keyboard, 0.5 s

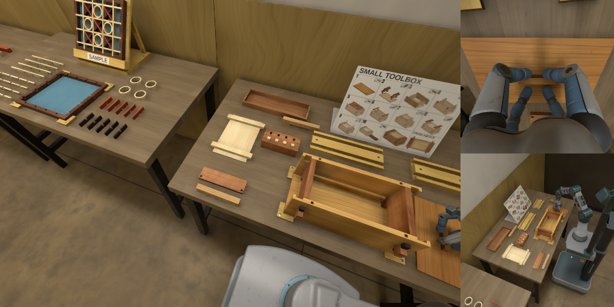R 723 708 171, 0 100 0, 94 0 33, 37, tips 0 -28 157, 28 0 158, 0 28 157, -28 0 157. Base. Head 22 54. Camera 1544, 0 81 59, 100 0 0

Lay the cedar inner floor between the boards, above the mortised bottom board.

> f8 x30 thumb 0 16 -10 index -26 0 -17 middle 0 -26 -17 ring 25 0 -16
